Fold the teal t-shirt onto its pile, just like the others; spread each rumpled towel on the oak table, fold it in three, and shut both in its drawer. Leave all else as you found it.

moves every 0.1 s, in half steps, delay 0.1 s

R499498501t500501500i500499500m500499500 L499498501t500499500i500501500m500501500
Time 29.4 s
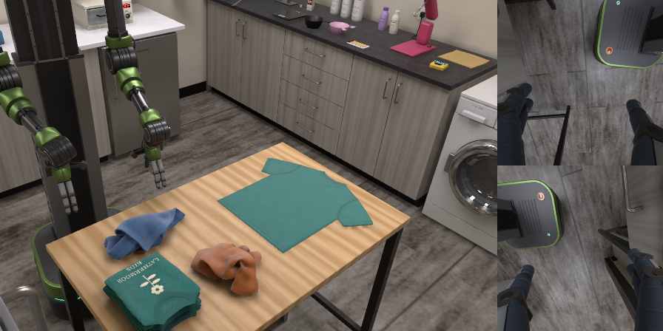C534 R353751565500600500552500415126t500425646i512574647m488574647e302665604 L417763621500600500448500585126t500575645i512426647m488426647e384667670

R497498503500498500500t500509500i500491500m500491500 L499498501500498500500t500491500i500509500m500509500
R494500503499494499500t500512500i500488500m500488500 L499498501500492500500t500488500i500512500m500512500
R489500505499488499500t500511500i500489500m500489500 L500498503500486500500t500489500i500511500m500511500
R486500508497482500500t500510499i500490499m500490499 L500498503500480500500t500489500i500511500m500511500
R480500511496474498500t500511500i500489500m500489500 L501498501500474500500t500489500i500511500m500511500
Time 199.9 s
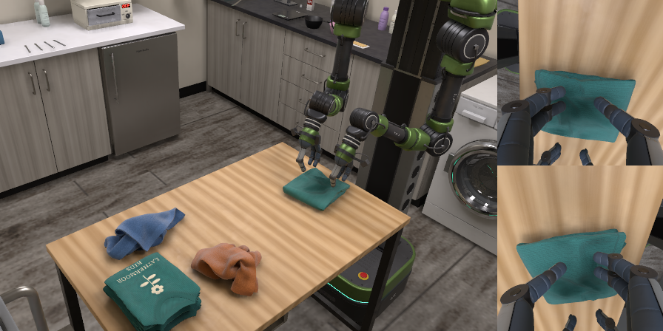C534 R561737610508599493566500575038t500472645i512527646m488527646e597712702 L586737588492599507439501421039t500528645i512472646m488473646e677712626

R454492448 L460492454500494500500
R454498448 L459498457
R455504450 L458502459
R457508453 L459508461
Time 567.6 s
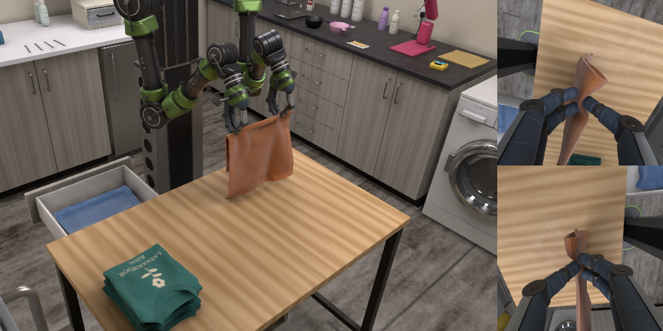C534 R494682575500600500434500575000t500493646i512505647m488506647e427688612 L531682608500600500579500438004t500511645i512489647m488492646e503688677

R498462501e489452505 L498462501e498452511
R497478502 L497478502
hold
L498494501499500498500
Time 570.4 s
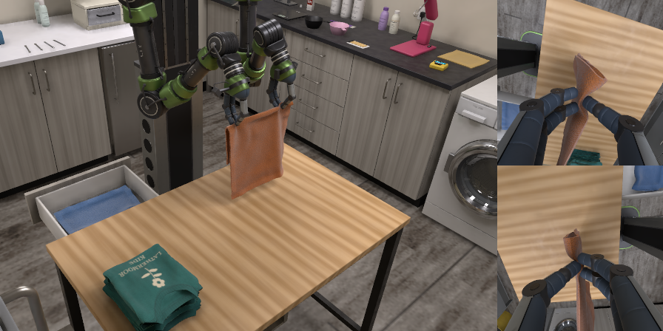C534 R494675576500600500434500575000t500493646i512505647m488506647e425679613 L531675608500600500579500438004t500511645i512489647m488492646e502679679

B462493499
B452491498
B444490498
B439489498
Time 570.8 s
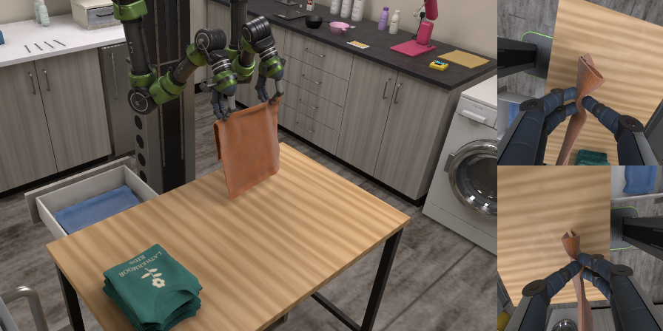C534 R482675585500600500434500575000t500493646i512505647m488506647e412679622 L519675617500600500578500438004t500511644i512489647m488492646e489679689

B437489498
R503500498 B438488497
B441489497
B446490498
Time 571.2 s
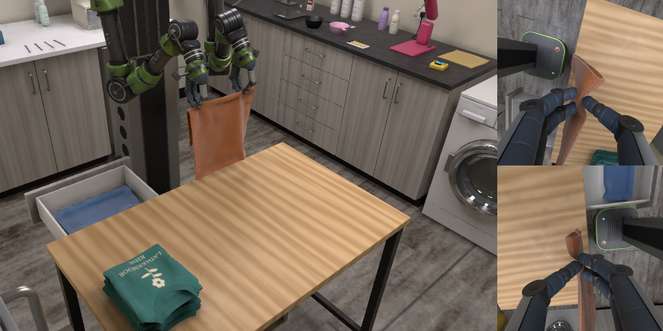C534 R459675602500600500434500575000t500493646i512505647m488506647e391679639 L496675634500600500578499437004t500511645i512489647m488492646e468679705

B453492498
B462493499
B473495499
B486497500
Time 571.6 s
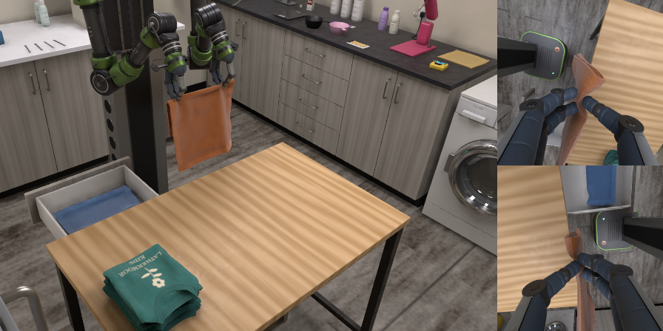C534 R441674615501600500435500576000t500493646i512505647m488506647e374679653 L479674647501600500577499437004t500511645i512489647m488492646e452679718

B496497500
B498491500
B495482499
B491472499
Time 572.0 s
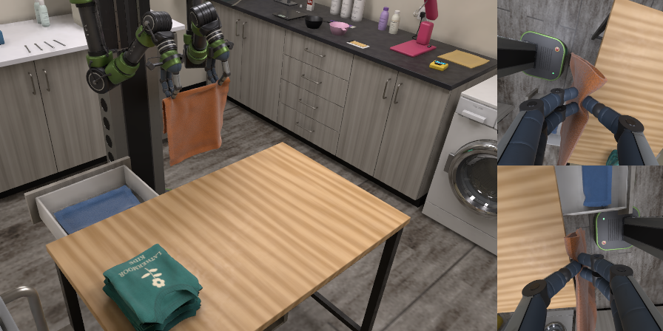C534 R439675616500600500435500576000t500493646i512505647m488506647e370679654 L476675648500600500577500437004t500511645i512489647m488492646e448679719

B487463499
B484455499
B482448499
B480443499
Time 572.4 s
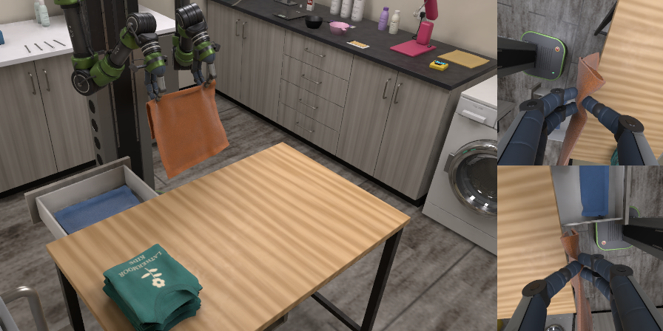C534 R423675610500600500435500576000t500493646i512505647m488506647e355679649 L461675642500600500577500437004t500511645i512489647m488492646e433679713

B479440499
B479437498
B479436498
B479436498
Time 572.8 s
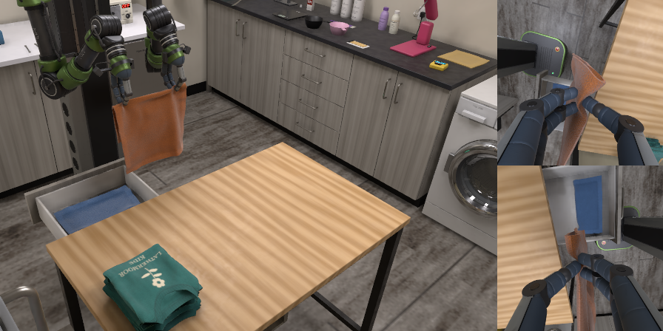C534 R398675600500600500435500576000t500493646i512505647m488506647e330679638 L435675631500600500577500436004t500511645i512489647m488492646e408679703

B479437499
B480440499
B481445499
B483451498
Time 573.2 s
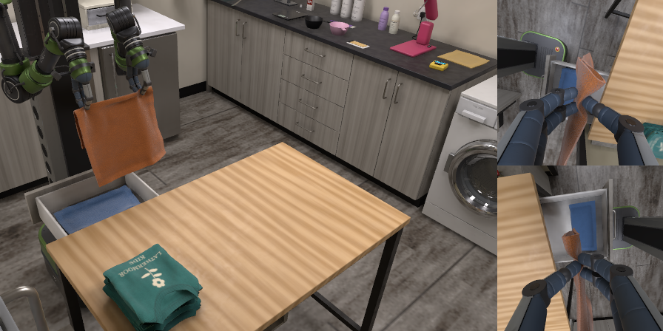C534 R370675589500600500436500577000t500493646i512505647m488506647e303679628 L407675620501600500577499436004t500511645i512489647m488492646e381679692

B486458499
B489466499
B492475499
B495485499
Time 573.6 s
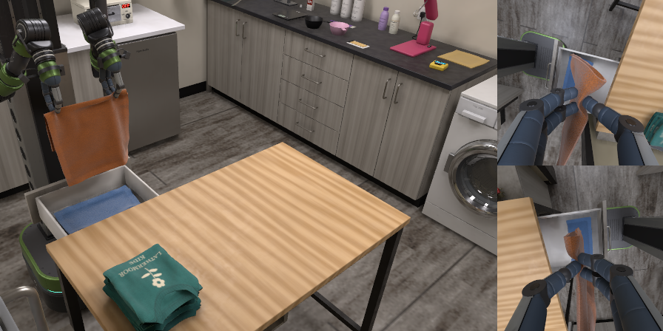C534 R351675581501600500436500577000t500493646i512505647m488506647e284679621 L388675612501600500576499436004t500511645i512489647m488492646e363679684

B498494500
hold
hold
hold
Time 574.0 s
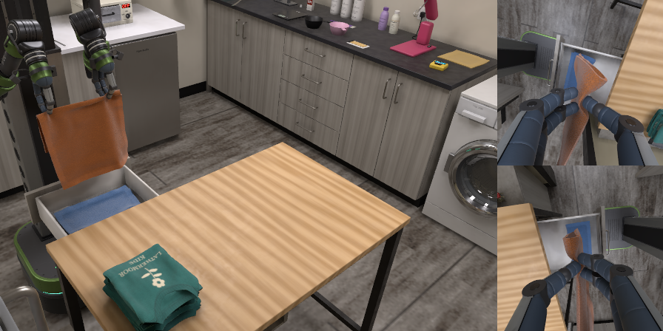C534 R347675580500600500436500577000t500493646i512505647m488506647e280679619 L385675611501600500576499435004t500511645i512489647m488492646e359679683

hold
hold
hold
hold
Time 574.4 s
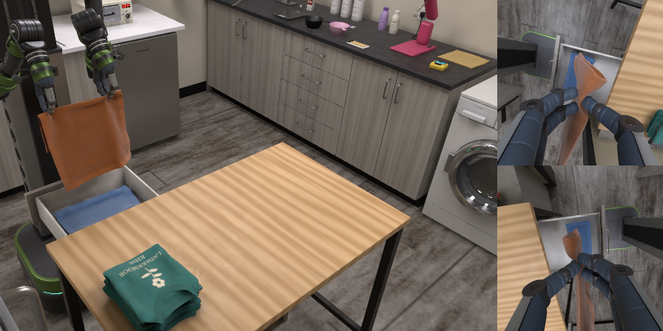C534 R348675580500600500436500577000t500493646i512505647m488506647e280679619 L385675611500600500576500436004t500511645i512489647m488492646e359679683

hold
hold
hold
hold
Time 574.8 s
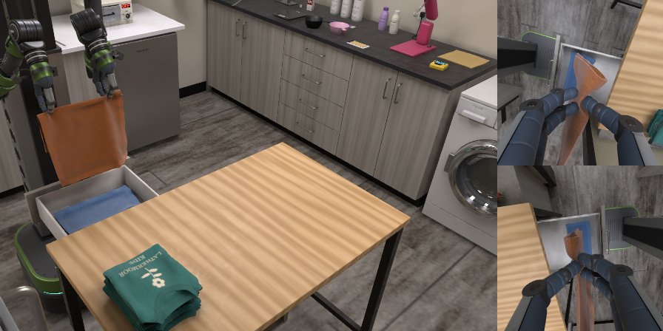C534 R348675580500600500436500577000t500493646i512505647m488506647e280679619 L385675611500600500576500435004t500511645i512489647m488492646e359679683

hold
hold
hold
hold
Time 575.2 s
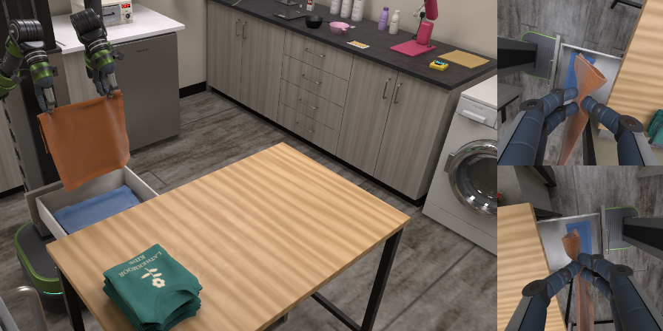C534 R347675580500600500436500577000t500493646i512505647m488506647e280679619 L385675611500600500576500436004t500511645i512489647m488492646e359679683

hold
hold
hold
hold
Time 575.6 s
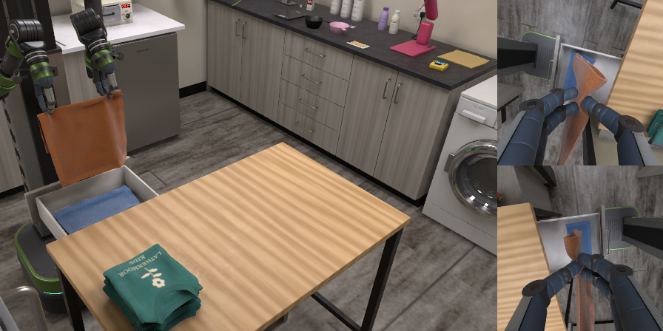C534 R348675580500600500436500577000t500493646i512505647m488506647e280679619 L385675611500600500576500436004t500511645i512489647m488492646e359679683

hold
hold
hold
hold
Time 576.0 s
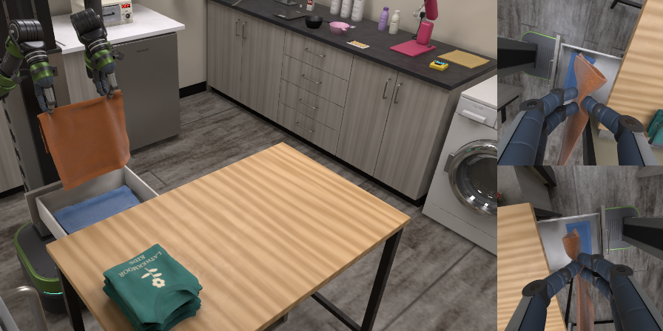C534 R348675580500600500436500577000t500493646i512505647m488506647e280679619 L385675611500600500576500436004t500511645i512489647m488492646e359679683

hold
hold
hold
hold
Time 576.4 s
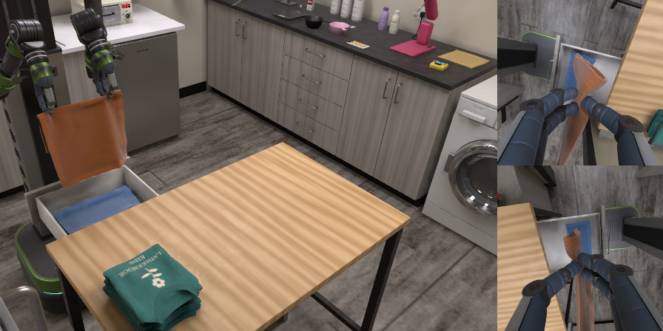C534 R348675580500600500436500577000t500493646i512505647m488506647e280679619 L385675611500600500576500436004t500511645i512489647m488492646e359679683

hold
hold
hold
hold
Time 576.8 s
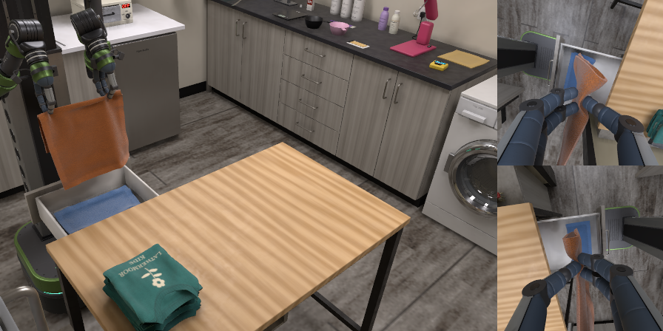C534 R348675580500600500436500577000t500493646i512505647m488506647e280679619 L385675611500600500576500436004t500511645i512489647m488492646e359679683

hold
hold
hold
hold
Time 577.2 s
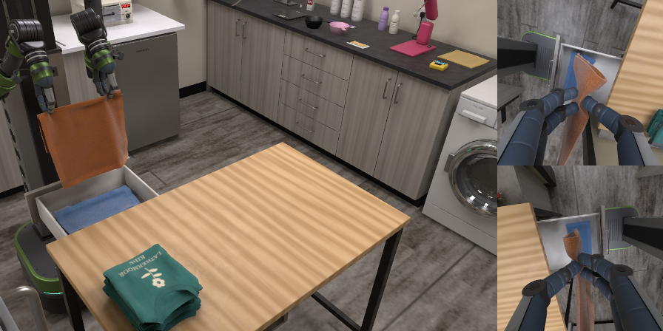C534 R348675580500600500436500577000t500493646i512505647m488506647e280679619 L385675611500600500576500436004t500511645i512489647m488492646e359679683

hold
R498504501 L498504501
R498516501e500516500 L498516501e500516500
R498532501e500534500 L498532501e500534500
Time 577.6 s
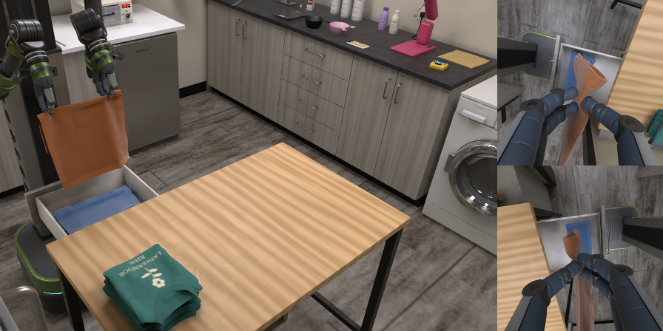C534 R348675580500600500436500577000t500493646i512505647m488506647e280679619 L385675611500600500576500436004t500511645i512489647m488492646e359679683

R497550502e498548501 L498550504e499550503
R498562501e494556502 L499562503e497556507
R499566503e492558503 L499566503e498558508
R499560503e497558502 L499560503e499558503
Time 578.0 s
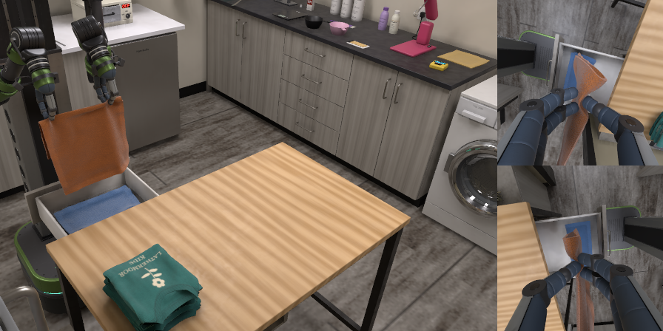C534 R347682580500600500436500577000t500493646i512505647m488506647e279686619 L385682611500600500576500435004t500511645i512489647m488492646e358685684

R499556503e500558500 L498556501e500558500
R498554501e502556499 L498554501e501556497
R498554501e502556499 L498554501e501556497
R498552501e503556498 L498552501e501556497
